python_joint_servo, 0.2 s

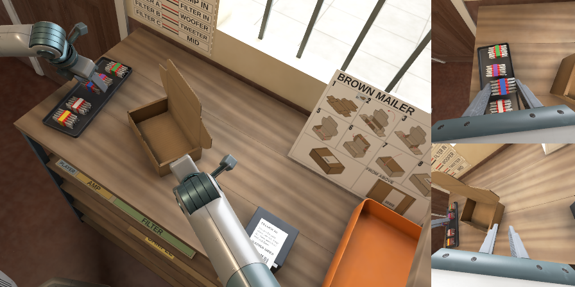R joints 118 28 -101 112 -82 50 -92, 586 48 122, 30 51 -81, 6 -85 -52, 30. L joints 127 77 -111 118 83 -92 67, 537 508 70, 33 19 -93, 48 -87 0, 69. Torso joints 505. Base. Camera 334 -271 888, 40 39 -83, 79 -60 10
right.servo_j([2.059, 0.488, -1.771, 1.961, -1.439, 0.865, -1.598])
right.gripper.move(0.030)
left.servo_j([2.219, 1.344, -1.939, 2.058, 1.455, -1.598, 1.178])
left.gripper.move(0.069)
torso.move(0.505)
base.move(0.000, 0.000, 0.000)

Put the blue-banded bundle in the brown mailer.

left.servo_j([2.178, 1.205, -1.906, 1.953, 1.533, -1.494, 0.966])
left.gripper.move(0.057)
